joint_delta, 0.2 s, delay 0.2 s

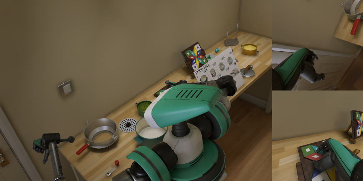R joints 91 75 -107 84 41 -26 100, 614 -484 36, 41 26 -87, 71 -69 13, 20, tips 15 23 124, 15 71 125, 6 45 62, -10 43 56, -22 42 51. L joints 95 83 -73 104 66 -68 -1, 538 468 247, 12 44 -89, -97 25 0, 36, tips 15 -12 124, 15 -81 126, 6 -44 74, -10 -40 66, -21 -39 60. Torso joints 241. Base. Camera -488 584 1245, 65 -47 -60, -65 -75 -12

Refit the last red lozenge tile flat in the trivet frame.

R506504501504508495490503t500497500i500501500m500499501r500500500l501499501 L500500500500500500500501t500501500i500500500m500500500r500500500l501500499 B500500500
